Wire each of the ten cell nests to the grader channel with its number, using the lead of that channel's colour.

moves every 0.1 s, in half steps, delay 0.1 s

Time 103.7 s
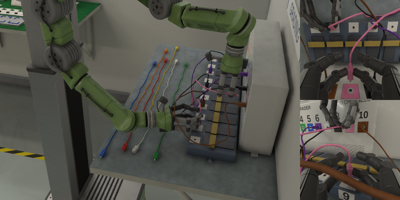C533 R544684501600499509509497400023t518481647i518520647m482510646r482488645e428634519 L568663510496600501529500596023t518520646i518481646m482490646r482512646e514604563

R498500513
R499500514
hold
R498498501
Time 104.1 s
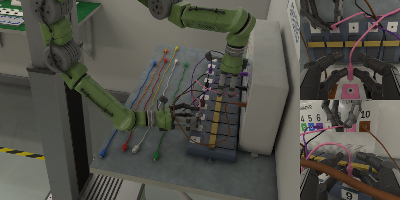C533 R544685503600499509509497400023t518481647i518520647m482510646r482488645e427634518 L568663510496600501529500596023t518520646i518481646m482490646r482512646e514604563

R498498492
R497498490
hold
R498500501
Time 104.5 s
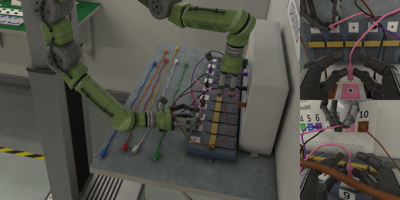C533 R543684501600499509509497400023t518481647i518520647m482510646r482488645e428634518 L568663510496600501529500596023t518520646i518481646m482490646r482512646e514604563

R499502503
R499504503
R498506501
R498506501499500503500
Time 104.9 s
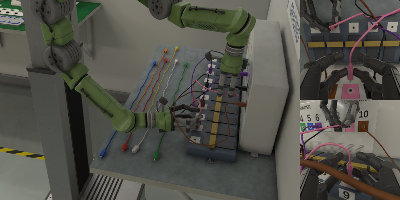C533 R543685501600499509509497400023t518481647i518520647m482510646r482488645e428634518 L567663510496600501529500596023t518520646i518481646m482490646r482512646e514604563

hold
hold
R499496503500500500500
R499488503499500498500
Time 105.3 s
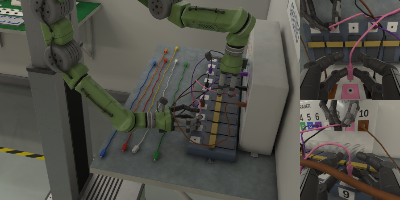C533 R543685501600500509509497401023t518481647i518520647m482510646r482488645e428634518 L567663510496600501529501596023t518520646i518481646m482490646r482512646e514604563

R501486502
hold
R506496499
R514500497
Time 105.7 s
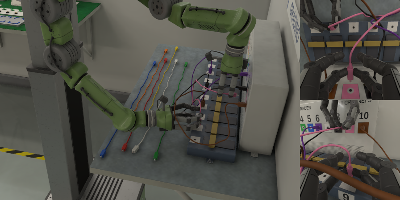C533 R544683501600499509509496401023t518481647i518520647m482510646r482488645e427634519 L568663510496600501529500596023t518520646i518481646m482490646r482512646e514604563

R516504496
R511506499
R503502501
R491500505
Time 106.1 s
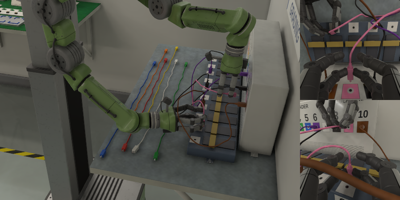C533 R547684500600499509509496401023t518481647i518520647m482510646r482488645e430635517 L568663510496600501529500596023t518520646i518481646m482490646r482512646e514604563

R479498507
R472498511
R474498510
R480498509
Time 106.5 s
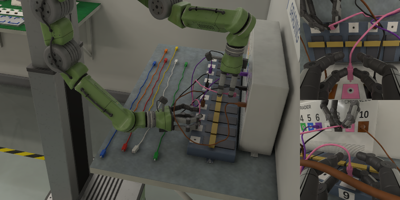C533 R543684502600499509509496401023t518481647i518520647m482510646r482488645e427634519 L567663510496600501529500596023t518520646i518481646m482490646r482512646e514604563

R490498506
hold
R506500499
R512500498
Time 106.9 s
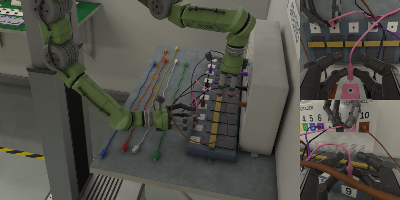C533 R541684502600499509509496401023t518481647i518520647m482510646r482488645e425633520 L568663510496600501529500596023t518520646i518481646m482490646r482512646e514604563

R512498498
R508498498
R503502501
R501504502
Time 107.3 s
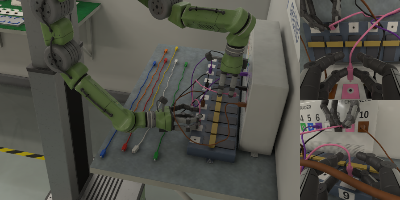C533 R543684501600499509509496401023t518481647i518520647m482510646r482488645e428634519 L568663510496600501529500596023t518520646i518481646m482490646r482512646e514604563

R498506501
R498506501
hold
R497504502499500503500
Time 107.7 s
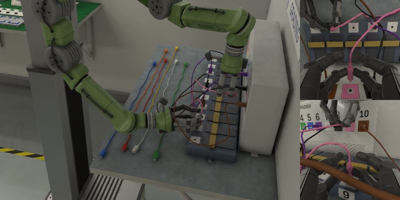C533 R544685501600499510509496401023t518481647i518520647m482510646r482488645e428634518 L567663510496600501529501596023t518520646i518481646m482490646r482512646e514604563

hold
hold
R496510500503500501500
R496514500504498500500
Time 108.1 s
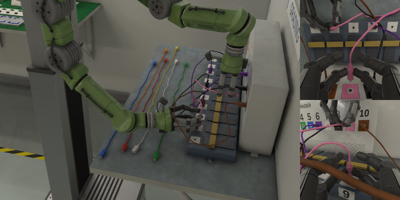C533 R543685501600500510510496401023t518481647i518520647m482510646r482488645e428634518 L567663510496600501529501596023t518520646i518481646m482490646r482512646e514604563

R496514498503490501500
R496512498501480502500
R498512497500476504500
R498514497500478504500
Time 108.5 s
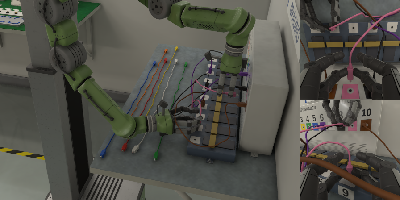C533 R543686501598498519519498402023t518481647i518520647m482510645r482488645e432635518 L567663510496600501529501596023t518520646i518481646m482490646r482512646e514603563

R497514502499494503500
R496514505499514503500
R495514507499524503500
R495516507502524503500
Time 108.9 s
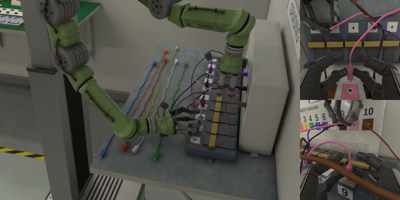C533 R543686501598499519519497402023t518481647i518520647m482509645r482488645e434635518 L567663510496600501529501596023t518520646i518481646m482490646r482512646e514603563

R493520504500516504500
R492522502
R497518502
hold
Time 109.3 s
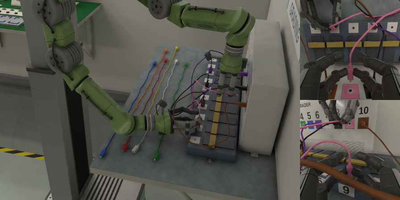C533 R543688501599499510510497401023t518481647i518520647m482509645r482488645e430635518 L567663510496600501529501596023t518520646i518481646m482490646r482512646e514603563

R499516503
R499514503
R501506502501502502500
R501500502502500499500
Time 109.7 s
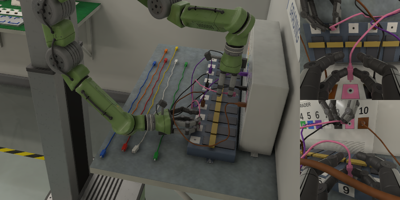C533 R543687501600499510510497401023t518481647i518520647m482510645r482488645e430635518 L567663510496600501529500596023t518520646i518481646m482490646r482512646e514603563

R501498502
hold
hold
hold
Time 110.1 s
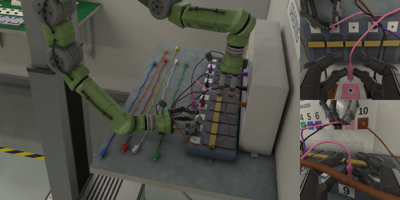C533 R543687501599499510510498401023t518481647i518520647m482510645r482488645e429635518 L568663510496600501529500596023t518520646i518481646m482490646r482512646e514604563

hold
Ri500499500m500464475r500536478 L509498500
Rt500497499i500502500m500506499r500492501 L519500496
Rm500518501r500485502 L523500496
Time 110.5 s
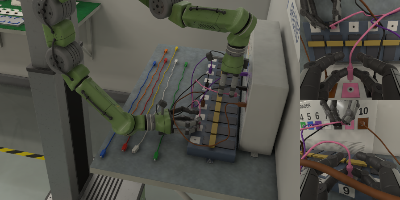C533 R543687501599499510510498401023t518481647i518520647m482510646r482488645e429635518 L569663510496600501529500596023t518520646i518481646m482490646r482512646e515603563

Rt500498500m500519501r500484502 L521500497
Rm500512501r500490501 L517498497
Rm500501500r500500501 L514498497500500500500
Rm500496500r500504500 L511498499
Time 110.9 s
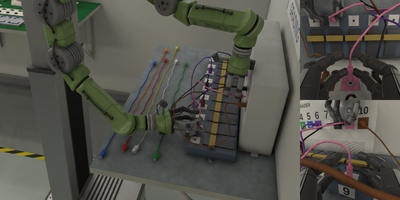C533 R543687501599499510510498401028t518478647i518522647m482527646r482473647e430635518 L573663509496600501529500596023t518520646i518481646m482490646r482512646e519599561

L509496500
Rm500497501 L511498499
L512498498
Rm500499500 L517496497
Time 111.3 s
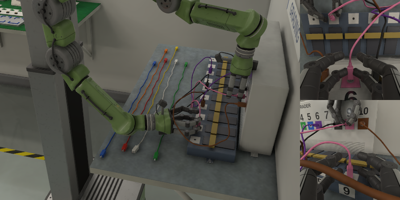C533 R543687501600499510510498401028t518478647i518522647m482523647r482477647e429635518 L575663508495600501529500596023t518520646i518481646m482490646r482512646e521596559

L520496495
L519498496
hold
L512500498
